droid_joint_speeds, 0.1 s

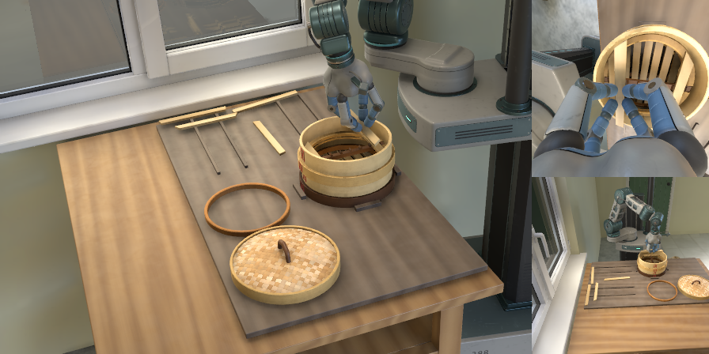R joints 42 -96 20 101 -26 68 109, 318 204 166, -24 -5 -97, 83 -53 -17, 17, tips 0 -19 156, 18 0 156, 0 17 156, -20 0 156. Torso joints 583. Base. Camera 621 1754 1045, -4 -84 -54, -99 11 -8

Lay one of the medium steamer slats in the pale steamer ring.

[0.02, -0.02, 0.02, 0.04, 0.05, -0.08, 0.03, 0.99, 0.000, 0.000, 0.000, 0.000, 0.000, 0.000, 0.000, 0.000, 0.000, 0.000, 0.000, 0.000, 0.000, 0.000, 0.000, 0.00]
